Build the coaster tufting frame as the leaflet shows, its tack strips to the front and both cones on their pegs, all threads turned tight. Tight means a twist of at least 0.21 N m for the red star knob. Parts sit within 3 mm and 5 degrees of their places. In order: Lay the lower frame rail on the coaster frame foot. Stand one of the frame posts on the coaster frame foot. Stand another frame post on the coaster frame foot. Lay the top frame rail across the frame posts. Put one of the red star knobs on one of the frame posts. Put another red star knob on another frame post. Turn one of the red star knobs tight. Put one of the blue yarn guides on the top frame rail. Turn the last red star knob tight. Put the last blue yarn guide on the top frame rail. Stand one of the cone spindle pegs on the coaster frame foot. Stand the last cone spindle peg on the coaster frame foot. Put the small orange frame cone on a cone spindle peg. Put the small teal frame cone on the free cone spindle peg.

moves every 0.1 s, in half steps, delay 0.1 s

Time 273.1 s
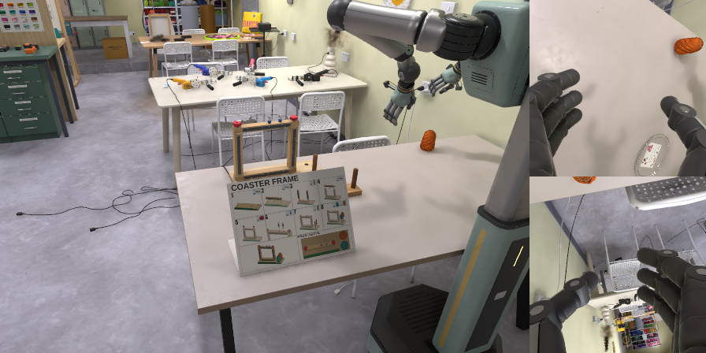C530 R719632708475582552404488474039t500471645i523528646m500528647r477528646e793561622 L636632612518586548573455552079t500554645i523456647m500457647r477456647e557534565

L441560458486404454500t500490500i500512500m500510500r500512500
L442562456486404452500t500490500i500505500m500505500r500505500
L444562457488406453500t500490500i500505500m500504500r500505500
L440564456488406453500t500490500m500502500e480536411
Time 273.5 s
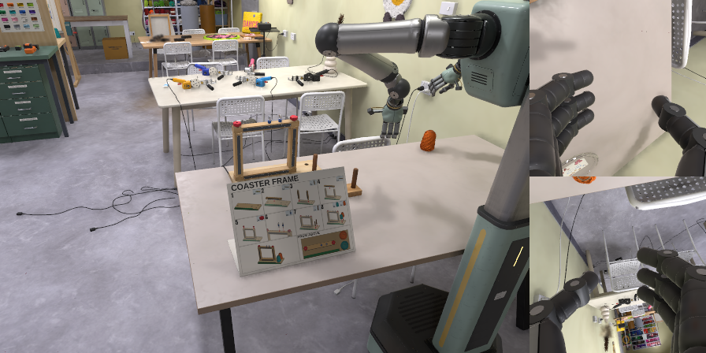C530 R718632708475582552404488474039t500471645i523528646m500528647r477528646e793561622 L623646603512586550501450587057t500544645i523468647m500469647r477468647e547550545

L438568455491406451500t500493500i500501500m500501500r500501500e488528418
L436572454493404452500t500495499i500505499m500503499r500504499e492526426
L434580455494408455500t500499500i500501500m500501500r500501500e497526441
L431588457494412455500t500497500i500501500e502526460
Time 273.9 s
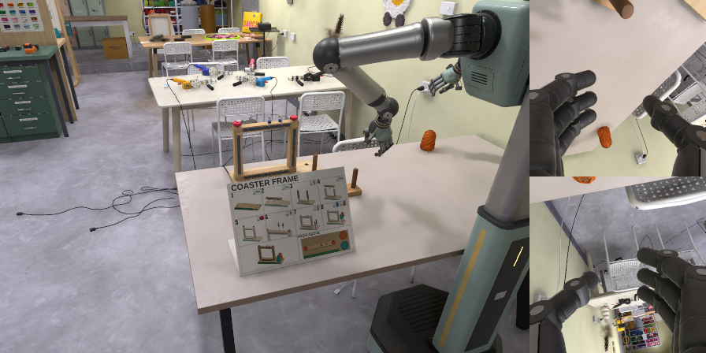C530 R718632708475582552404488474039t500471645i523528646m500528647r477528646e793561622 L609661593507586550428470562047t500535645i523470647m500471647r477470647e544557526

L440586466496424460500t500495500i500502500m500502500r500502500e506530474
L457576484498444471500t500489498i500505499m500505499r500506499e508536490
L479552494499468485500t500498500i500499500m500499500r500499500e507530503
L493524497500488494500i500498500r500498500
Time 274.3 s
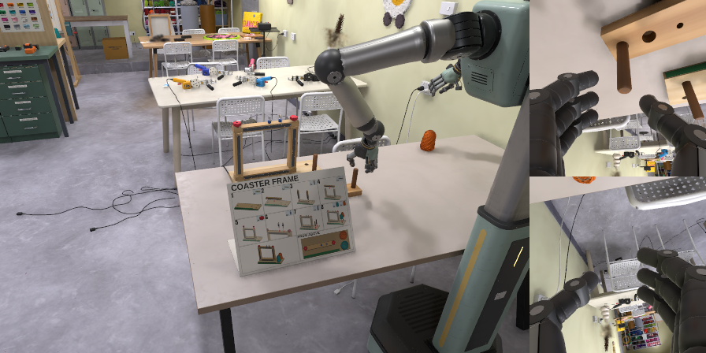C530 R718632708475582552404488474039t500471645i523528646m500528647r477528646e792561622 L596679587503587550401497513039t500530645i523473647m500473646r477473647e546564520

hold
hold
hold
hold
hold
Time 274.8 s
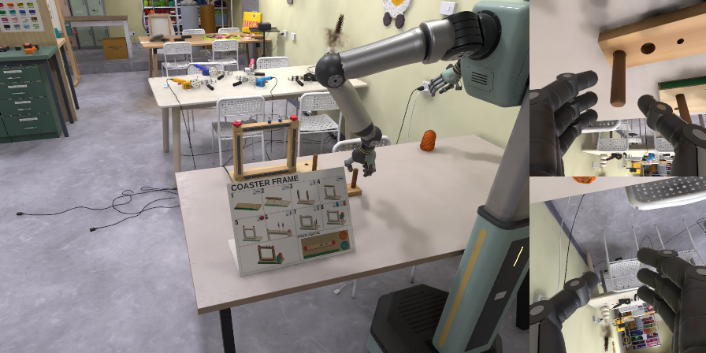C530 R718632708475582552404488474039t500471645i523528646m500528647r477528646e793561622 L595682586503587550400499508042t500530645i523471647m500471647r477471647e546565520

L502498501
hold
hold
hold
L501530515t500499500i500501500m500501500
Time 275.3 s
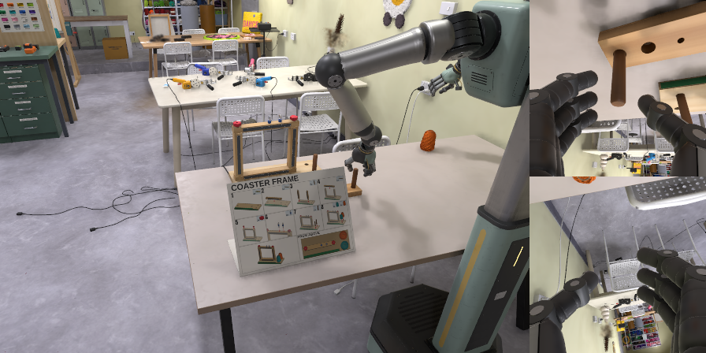C530 R718632708475582552404488474039t500471645i523528646m500528647r477528646e793561622 L595682587503587550400499508042t500530645i523471647m500471647r477471647e546565520

L499560532500498500500t500495499i500502499m500502499r500502499
L499564536t500499500i500501500m500501500r500501500
L502550529t500497500i500502500m500502500r500502500
L504536519t500493499i500504500m500504500r500504500
